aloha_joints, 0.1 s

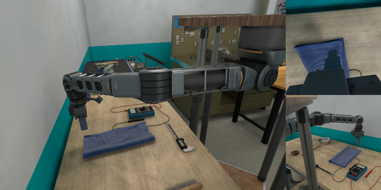R joints 34 93 100 59 82 83 127, 648 -610 84, 0 1 -100, -63 -78 -1, 0. Torso joints 334. Camera 1051 -25 530, -77 -49 -41, -53 85 -3
[0.589, 1.625, 1.751, 1.024, 1.430, 1.454, 2.219, 0.00, 0.334]

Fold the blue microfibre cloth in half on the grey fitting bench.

[0.594, 1.619, 1.754, 1.022, 1.433, 1.449, 2.216, 0.00, 0.334]
